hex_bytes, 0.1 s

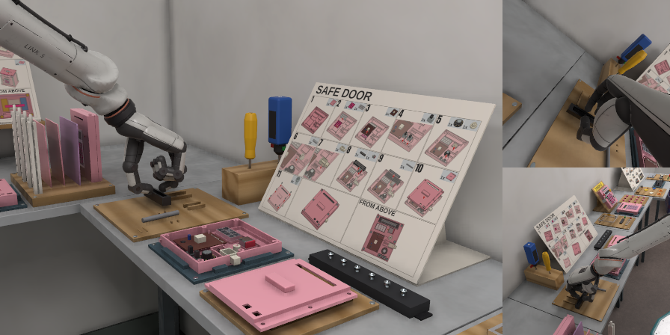R -202 343 1105, -1 100 0, 84 1 55, 3, tips 25 48 154, 26 84 157, 9 62 99, -14 57 88, -30 57 80. Base. Camera 362, 0 25 97, 100 -1 0

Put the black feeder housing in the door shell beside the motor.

7F180779B800800800FFF80080080080080080080080080080180B7E47F98097F3800800800
